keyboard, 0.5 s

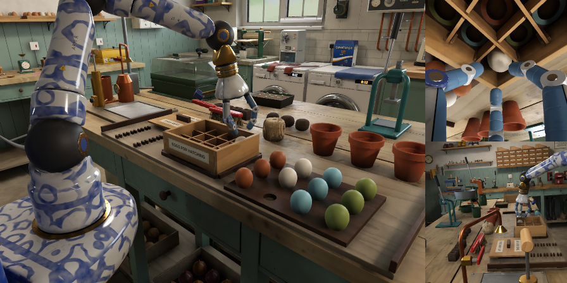R 70 277 821, 21 98 -1, 50 -10 86, 39, tips 0 -27 146, 23 14 147, -24 14 147. Base. Camera 386, -1 36 93, 100 2 0

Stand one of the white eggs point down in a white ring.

> d11 f2 w17 e7 l3 x1 middle 1 0 0
